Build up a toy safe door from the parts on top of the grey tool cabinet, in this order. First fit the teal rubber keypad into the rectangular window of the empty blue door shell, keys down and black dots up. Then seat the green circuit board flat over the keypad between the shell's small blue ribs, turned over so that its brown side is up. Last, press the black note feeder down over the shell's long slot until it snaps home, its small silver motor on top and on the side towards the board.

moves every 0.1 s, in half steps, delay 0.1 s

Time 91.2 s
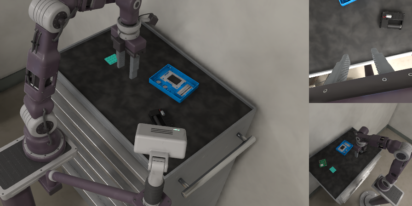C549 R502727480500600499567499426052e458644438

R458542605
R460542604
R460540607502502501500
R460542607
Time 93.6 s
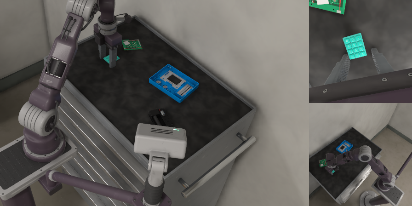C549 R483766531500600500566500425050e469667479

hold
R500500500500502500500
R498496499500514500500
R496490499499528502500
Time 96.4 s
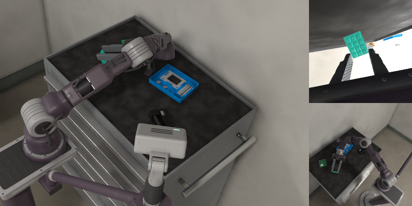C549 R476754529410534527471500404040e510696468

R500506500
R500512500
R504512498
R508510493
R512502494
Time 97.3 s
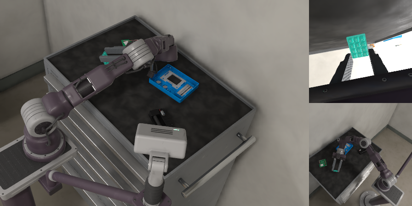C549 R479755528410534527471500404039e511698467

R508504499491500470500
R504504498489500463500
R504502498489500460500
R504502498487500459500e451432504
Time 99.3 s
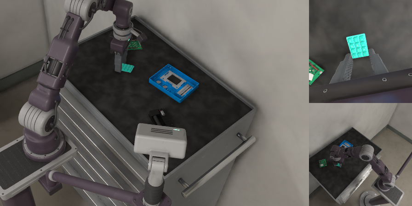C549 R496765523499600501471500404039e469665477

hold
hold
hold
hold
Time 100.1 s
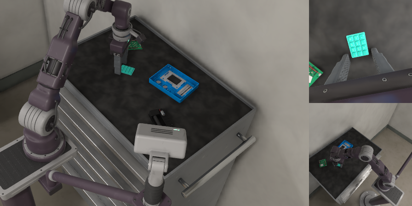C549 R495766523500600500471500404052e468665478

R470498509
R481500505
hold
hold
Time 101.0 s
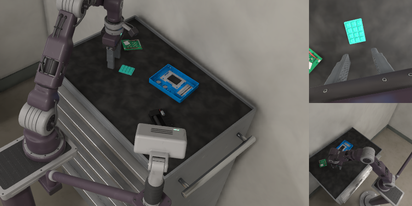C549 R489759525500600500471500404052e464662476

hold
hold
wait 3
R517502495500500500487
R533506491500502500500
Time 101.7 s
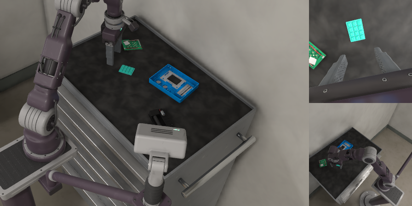C549 R489755525500600500471500404066e463661475

R537506489
R528506491
R517502495
hold
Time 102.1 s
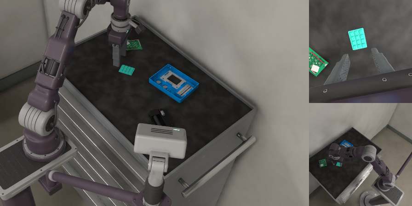C549 R495756523500600500470500404053e467662475

hold
hold
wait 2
R500524500
R500546500
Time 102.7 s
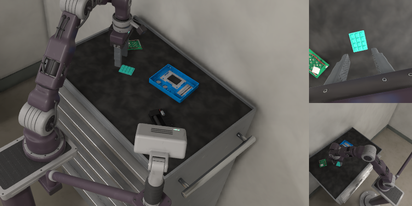C549 R496756523500600500470500404053e467662475

R500552500
R500542500
R500526500
R500514500
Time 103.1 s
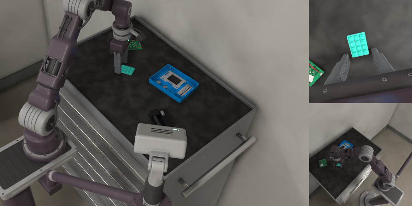C549 R496765523500600500470500405053e468665478

R500502500500502500500
hold
hold
R500500500500500500485
hold
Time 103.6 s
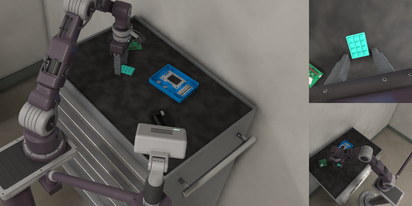C549 R496766523500600500470500405053e468666479

hold
hold
hold
hold
hold
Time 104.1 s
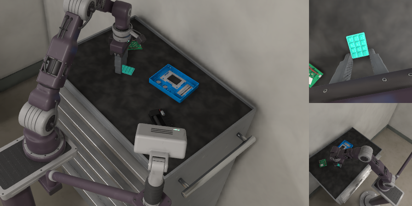C549 R496766523500600500470500405039e468666479

R499492502504504508500
R497484503506508518500
R497480503510512526500
R496480505513516531500
R495482503515518535500
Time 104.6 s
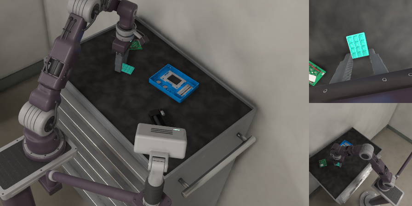C549 R496764524490599504465500406039e473666476

R495484503517518537500
R496484505518518535500
R496486505518518535500
R496486505518516535500e559516463
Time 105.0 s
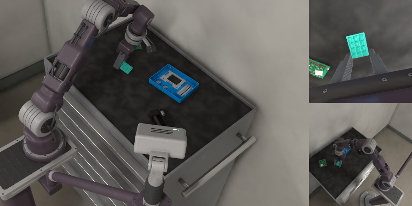C549 R495761524469593517454501411039e483667471

R496486502519512534500
R496486502520508532500
R495488503520504532500
R496488505522500533500
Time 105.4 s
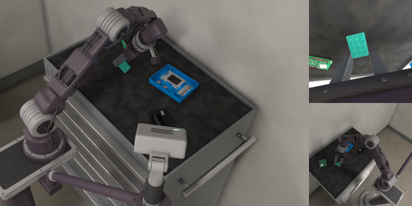C549 R494758525451581532446500416039e494670464

R496488505522500533500
R497490503522500533500
R495490503520500532500
R496492505520500532500
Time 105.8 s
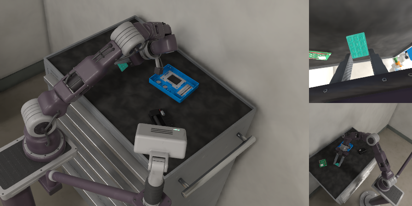C549 R493756526437565541446500416039e504678459

R495494503520500532500
R497496503519500531500
R499496502517500524500
R499498502509500515500
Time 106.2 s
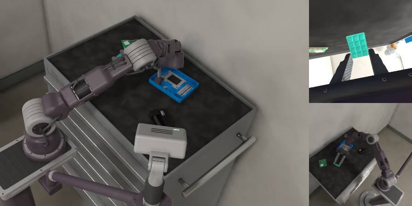C549 R492754527424541550446500416039e513689455

hold
hold
hold
R501506498
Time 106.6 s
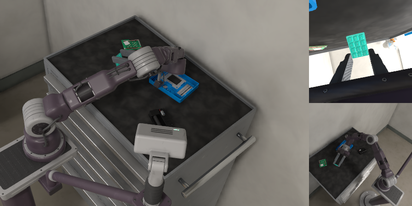C549 R492754527421534551446500416039e515693455

R501512498
R503512497
R505506497
R513504490
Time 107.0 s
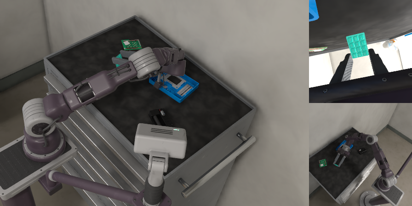C549 R492755527421534551446500416039e515693455

R519504487
R521504486
R520504488498500496500
R515504491491500485500
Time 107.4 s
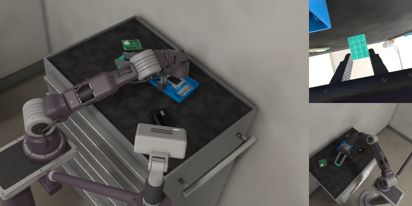C549 R495755525421534551446500416039e516694454

R509504495483500473500
R504504498477500465500
R504504498476500463500
R504504498476500463500
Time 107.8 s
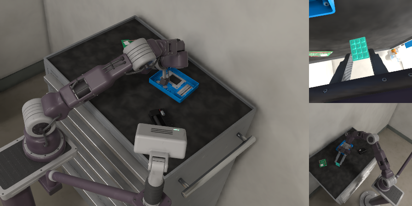C549 R497756523429553546446500416039e512687455

R505504497478500464500
R505504497477500465500
R507506495475500464500
R516506490477500465500
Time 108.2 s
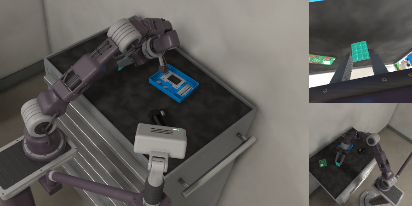C549 R498756523442572538446500416039e501675460

R525508482478500467500
R530510478480500468500
R528512481480500468500
R525516485480500468500
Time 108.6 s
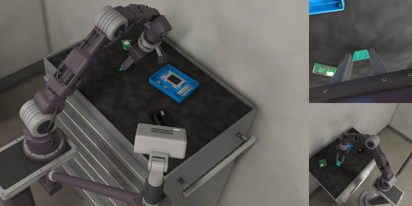C549 R503758519463590524445500416039e491668464

R521518486480500468500
R519520487480498468500
R517520488480498468500
R516522490480500468500
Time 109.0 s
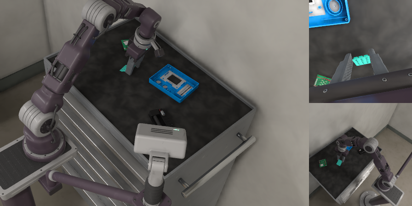C549 R507761517483598511446500416039e483665469

R512522492480500471500
R507520495487500481500
R505516497493500492512
hold
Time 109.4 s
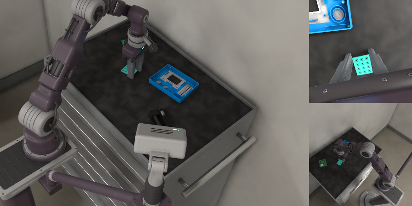C549 R509765515499600501446500416039e475665475

hold
R500502500
R497500503
R487500510
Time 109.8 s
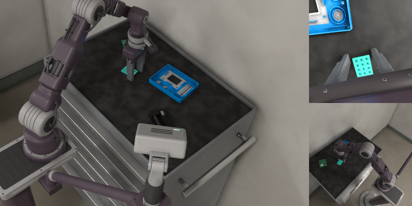C549 R510766515500600500446500416051e475666476

R475498515
R469498519
R472498519
R483500512
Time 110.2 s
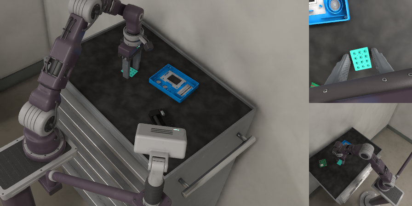C549 R506766518500600500446500416051e472666477

hold
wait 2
R500498500500500500485
hold
hold
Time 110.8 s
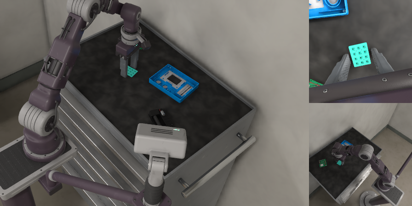C549 R504766519500600500446500416051e471666477

hold
hold
hold
R503484500
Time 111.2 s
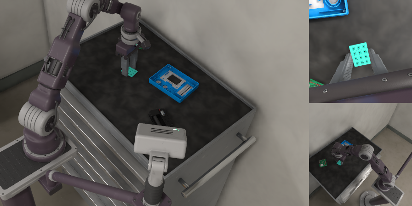C549 R504765519500600500446500416038e471666477

R508452499
R532438495500502500500
R570452490500506500500
R602474485500508500500
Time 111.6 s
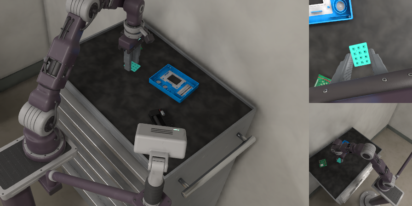C549 R508757519500600500445500416038e471664475

R615490482500510500500
R618498482500510500500
R618502482498510499500
R608506485500508497500
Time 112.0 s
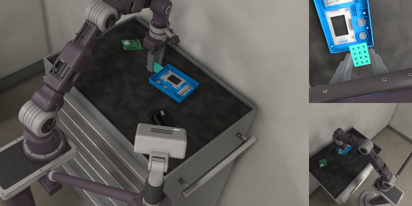C549 R530755515499600500440499420038e483671475

R593512488501506498500
R564520490501504498500
R535530495
R511528499
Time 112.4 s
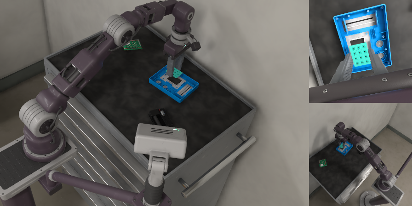C549 R545757513499600500437499423038e496684476

hold
R499504502
hold
hold
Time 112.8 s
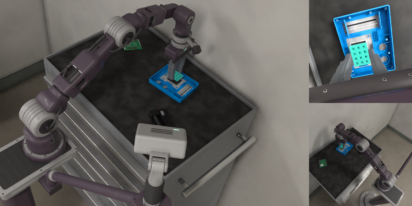C549 R547760513500600500437500423038e497685477

R501506498
R501514498
R501518498
R500516500
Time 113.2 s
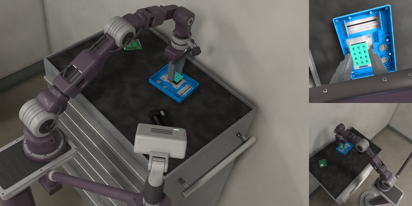C549 R547761513500600500437500423038e497685477

R500510500
hold
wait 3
R500504500500502500500
R500508500
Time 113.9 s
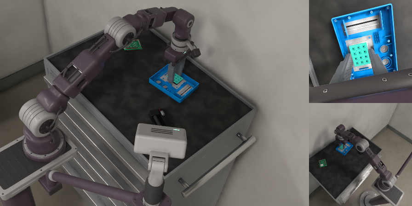C549 R547764513500600500437500423038e497686477

R500510500
R500510500
hold
hold
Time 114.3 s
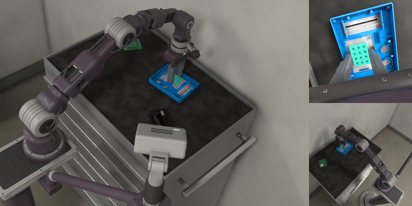C549 R547765513500600500436500423038e497686477

R500500500
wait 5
R500500500500500500504
hold
R500492500
R497464500
R488442508500494500500
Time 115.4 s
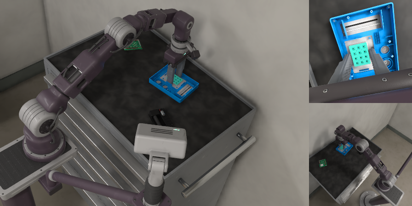C549 R547765513500600500436500423042e497686477

R461446533500478500500
R435468555500464500533
R419486568500456500500
R416496571500452500500
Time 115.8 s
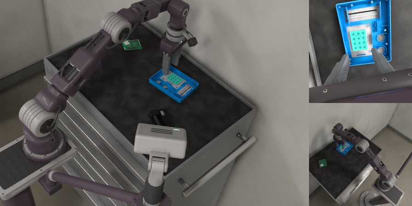C549 R540756518500600500446500416064e492682478

R415502573499452502500
R414504572499452502500
R412504573500452500500
R414504572502452501500
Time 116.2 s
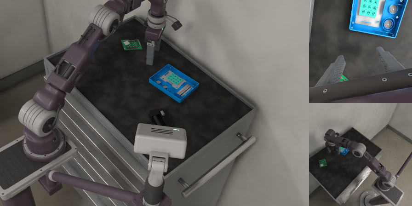C549 R523755532500600499476500403075e484682485

R416502571502454501500
R422502568502456501500
R428504560500462500500
R440502552500468500500
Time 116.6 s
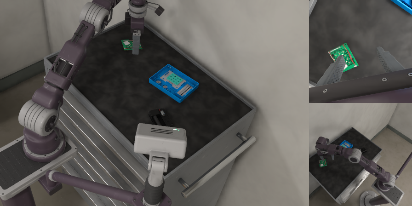C549 R507756546500600500508500400075e475685492

R454502540500476500500
R467502528502482501500
R483502515
hold
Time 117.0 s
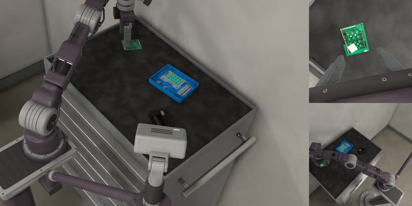C549 R497756554500600499526499404075e470692498

hold
hold
R502520501
R500540503
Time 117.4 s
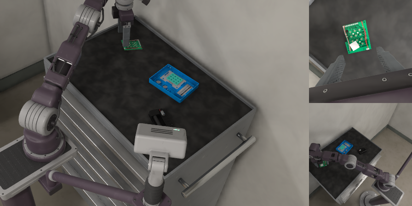C549 R496756555500600500527500404075e470692498

R500548503
R499540502
R500524500
R500510500500498500485
